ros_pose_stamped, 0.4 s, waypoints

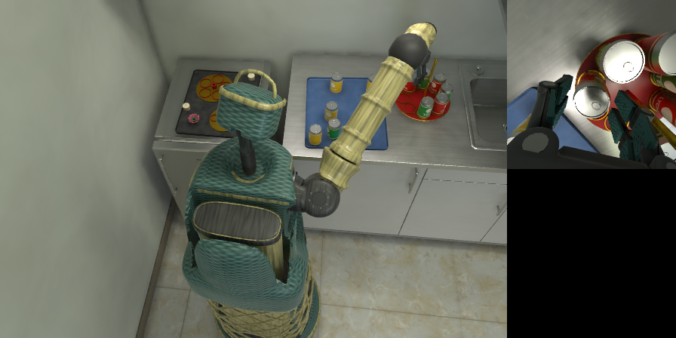R 841 -535 106, 0 0 -100, -71 -70 0, 66. Base. Camera -691 -262 1602, 52 18 -83, 21 -98 -8
pose: {position: {x: 0.8408, y: -0.5353, z: 0.1060}, orientation: {x: -0.923, y: 0.385, z: 0.001, w: 0.001}}
gripper: {position: 0.0657}
base: {forward: 0.0000, left: 0.0000, turn_left: 0.000}

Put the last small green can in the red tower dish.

pose: {position: {x: 0.8419, y: -0.5169, z: 0.1499}, orientation: {x: -0.926, y: 0.378, z: -0.003, w: 0.000}}
